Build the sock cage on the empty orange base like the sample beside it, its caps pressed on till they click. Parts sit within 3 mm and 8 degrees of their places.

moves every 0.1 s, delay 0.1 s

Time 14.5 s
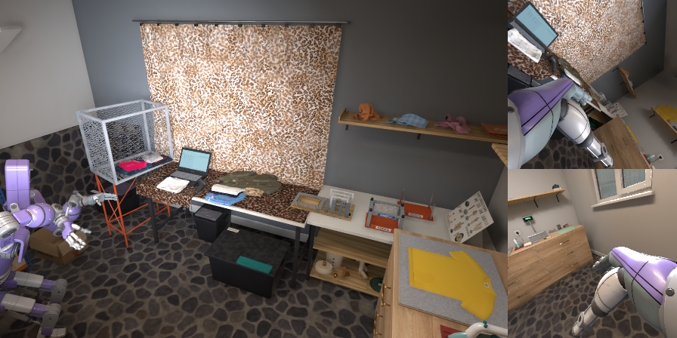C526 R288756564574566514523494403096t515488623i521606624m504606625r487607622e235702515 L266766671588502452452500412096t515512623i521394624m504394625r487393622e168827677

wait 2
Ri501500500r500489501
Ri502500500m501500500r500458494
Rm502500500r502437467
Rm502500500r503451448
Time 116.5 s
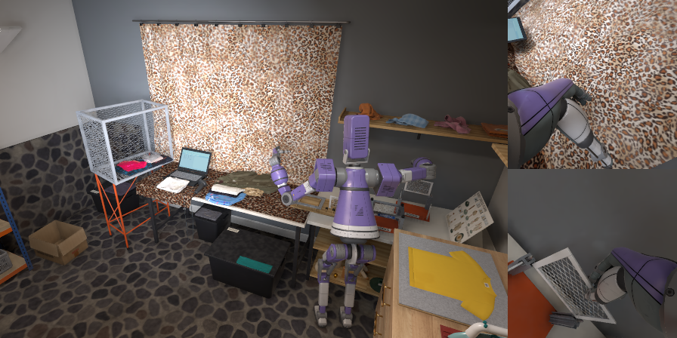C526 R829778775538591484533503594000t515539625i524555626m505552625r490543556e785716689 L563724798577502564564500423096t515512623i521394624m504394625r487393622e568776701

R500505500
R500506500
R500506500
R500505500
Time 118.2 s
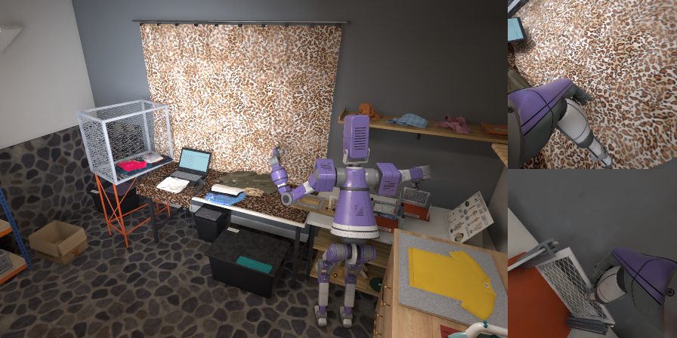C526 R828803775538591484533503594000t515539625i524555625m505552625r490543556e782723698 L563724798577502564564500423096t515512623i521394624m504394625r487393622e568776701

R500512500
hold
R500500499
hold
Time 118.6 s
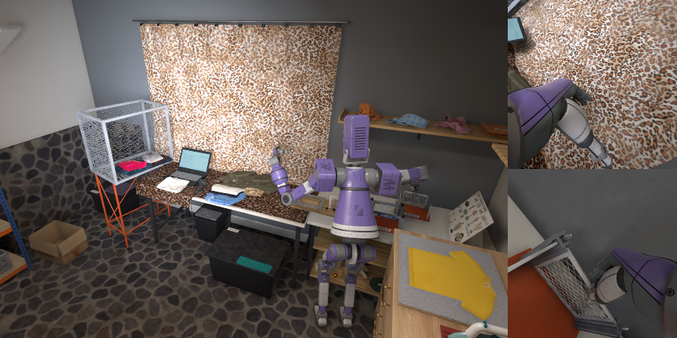C526 R828808775538591484533503594000t515539625i524555625m505552625r490543556e781725699 L563724798577502564564500423096t515512623i521394624m504394625r487393622e568776701

hold
hold
R500500500t499509497i499496499m500494497
Rt500503499i500499500m500498499
Rt500499500i500501500m500501500
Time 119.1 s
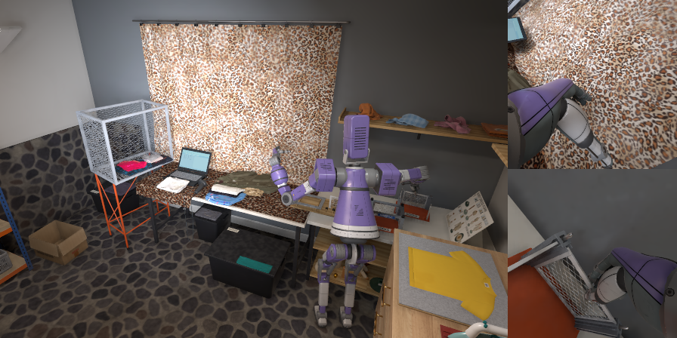C526 R828808775538591484533503594000t515539625i524555625m506552625r490543556e781725699 L563724798577502564564500423096t515512623i521394624m504394625r487393622e568776701

Rt500499500m500501500
Rt500498500i500502500m500502500
Rt500498500i500502500m500502500
Rt500494500i500506500m500506500r500499502
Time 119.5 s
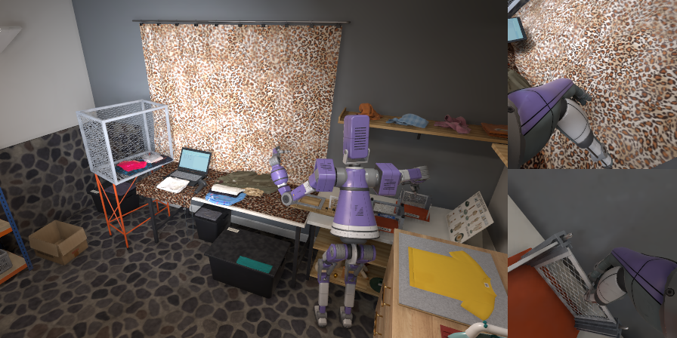C526 R828808775538591484533503594005t515536625i524558625m506555626r490543556e781725699 L563724798577502564564500423096t515512623i521394624m504394625r487393622e568776701

Rt500490499i500511500m500511500r500499505
Rt500487499i500515500m500515500r500497506
Rt500489499m500512500r500498506
Ri500504500r500499505
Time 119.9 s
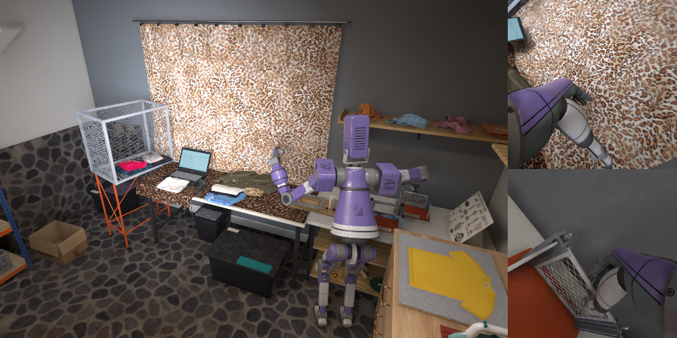C526 R828808775538591484533503594032t515524624i524573625m506570626r490540562e781725699 L563724798577502564564500423096t515512623i521394624m504394625r487393622e568776701

hold
Rm501501500r500500502
hold
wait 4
R500498500
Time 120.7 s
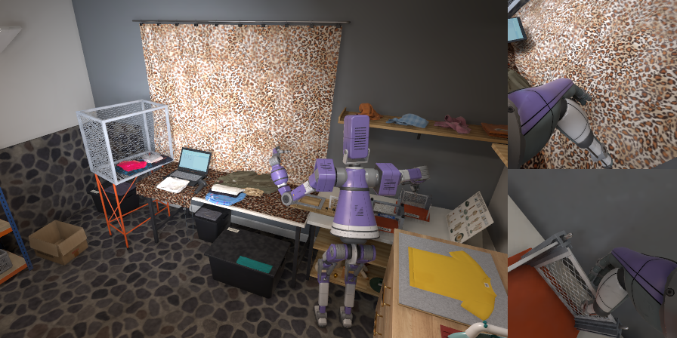C526 R828808775538591484533503594037t515521624i524572625m507573626r490540566e781725699 L563724798577502564564500423096t515512623i521394624m504394625r487393622e568776701

R500490500
R500481500
R498473500500503501500
R493467500501507503500
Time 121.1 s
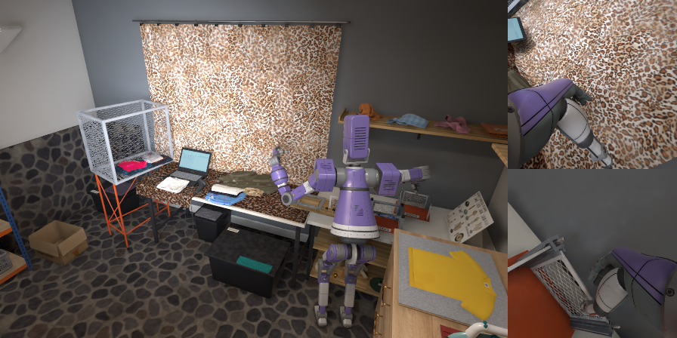C526 R828800775538591483535503594037t515521624i524572625m507573626r490540566e783722696 L563724798577502564564500423096t515512623i521394624m504394625r487393622e568776701

R479465499502512505500
R464467497503517506500
R452477497505522507500
R444488497506526508500
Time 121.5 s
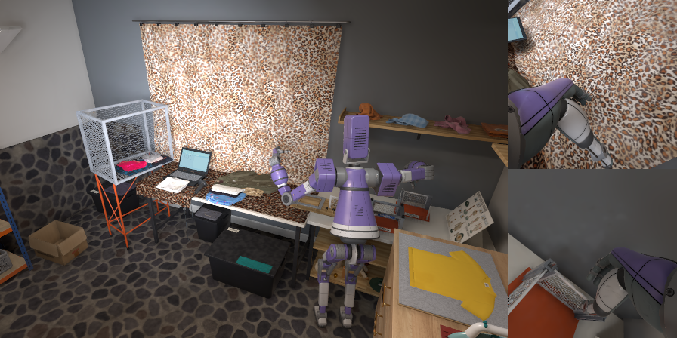C526 R813787774525595481556502583037t515521624i524572625m507573626r490540566e784718690 L563724798577502564564500423096t515512623i521394624m504394625r487393622e568776701

R442497496507528509500
R442503495508529508500
R441508494510531508500e495498516
R442511495511532507500
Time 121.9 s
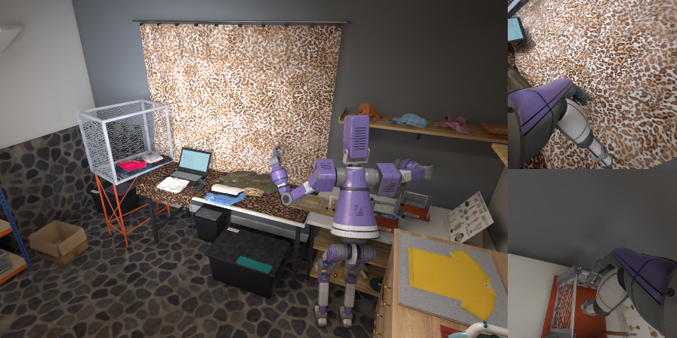C526 R787787772506599488586501551037t515521624i524572625m507573626r490540566e783718694 L563724798577502564564500423096t515512623i521394624m504394625r487393622e568776701

R442513495511533505500
R441515494512534504500
R440516493513534502500
R440517493513534500500e476509542
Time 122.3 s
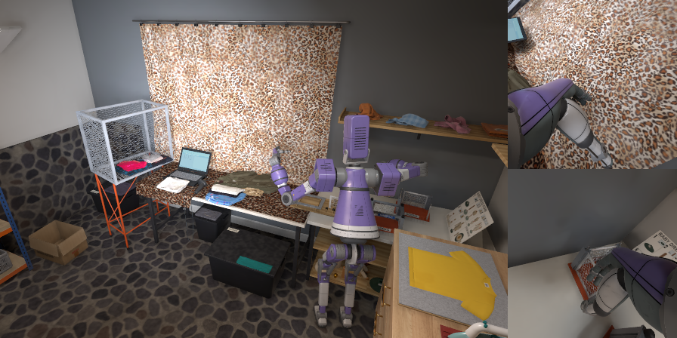C526 R762793770499600507600501504037t515521624i524572625m507573626r490540566e778720707 L563724798577502564564500423096t515512623i521394624m504394625r487393622e568776701

R439517494513534498500
R438517494512533497500
R437518494511531496500e452512549
R438518495509529495500e442501550
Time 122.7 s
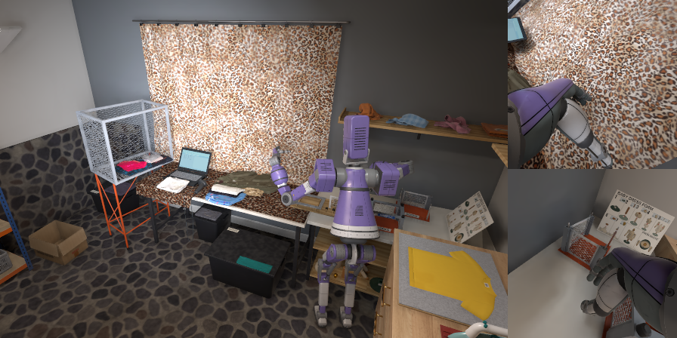C526 R736800768511597524590501457037t515521624i524572625m507573626r490540566e761725727 L563724798577502564564500423096t515512623i521394624m504394625r487393622e568776701

R440518496508527494500e436500545
R442521496508525494500e436508535
R448526496507521494500e441520524
R458529497504517496500
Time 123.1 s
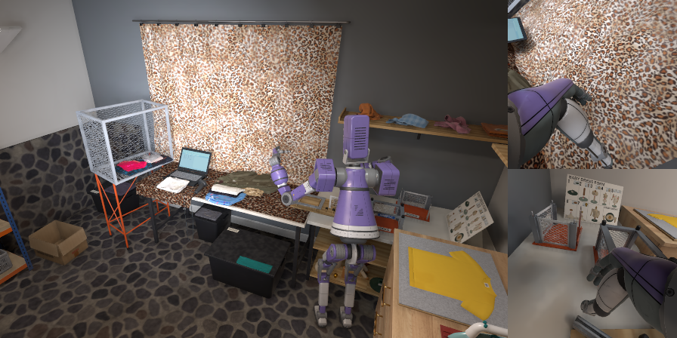C526 R712809766530591528569500427037t515521624i524572625m507573626r490540566e734729742 L563724798577502564564500423096t515512623i521394624m504394625r487393622e568776701

R474528498502511498500
R489525499502505499500
R498522500
R500518500500500500500
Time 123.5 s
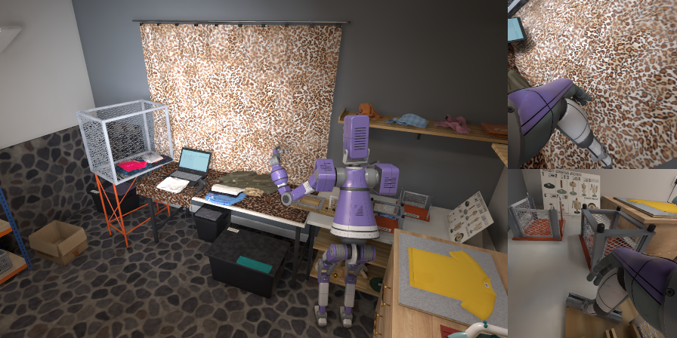C526 R705820765535590527560500420037t515521624i524572625m507573626r490540566e724739743 L563724798577502564564500423096t515512623i521394624m504394625r487393622e568776701

R500510500
R500503500
hold
hold
R500506501
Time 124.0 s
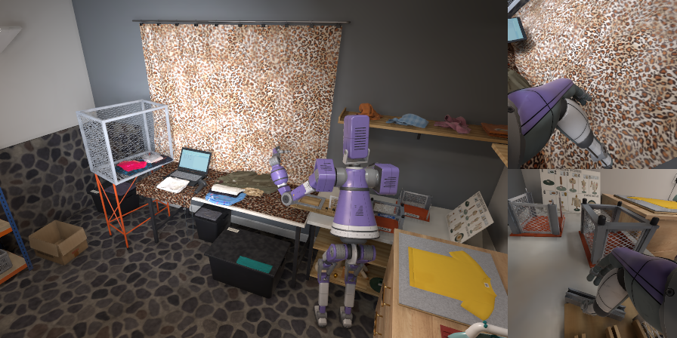C526 R705823765535590526560500420037t515521624i524572625m507573626r490540566e723740743 L563724798577502564564500423096t515512623i521394624m504394625r487393622e568776701

R500512501
R500514501
R500514501
R500514501501501501500
